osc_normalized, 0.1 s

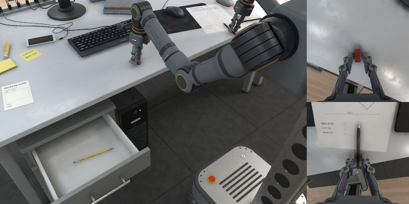R 530 -308 273, 18 9 -98, -30 -94 -14, 19. L 601 238 274, 13 8 -99, 49 -87 -1, 28. Camera -239 753 974, 58 -42 -70, -59 -81 0

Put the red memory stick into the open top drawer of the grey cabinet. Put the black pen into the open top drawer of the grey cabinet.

[0.000, 0.000, 0.000, 0.000, 0.000, 0.000, 0.64, -0.003, 0.002, -0.004, 0.000, 0.000, 0.000, 0.47]
